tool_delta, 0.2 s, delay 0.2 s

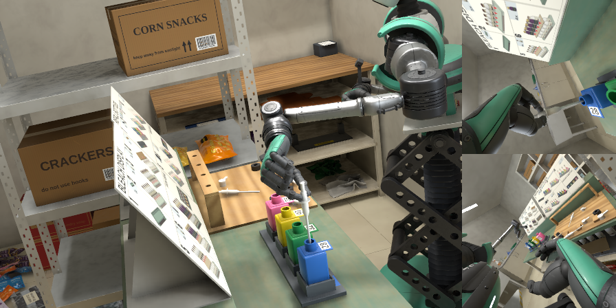R 344 524 1707, 28 1 -96, -96 1 -28, 51, tips 15 14 124, 24 80 126, 6 80 125, -10 40 66, -21 39 60. L 60 475 1003, 56 49 -67, 75 3 66, 1, tips 15 -35 124, 16 -57 125, 6 -45 63, -11 -43 56, -22 -42 51. Base. Camera 707, -6 34 94, 99 17 0

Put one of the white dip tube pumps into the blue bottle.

R500500500500500500499t500500500i500500500m499499500r500500500l500500500 L554502530500500500499t502484494i503515494m500500500r500500500l501500500
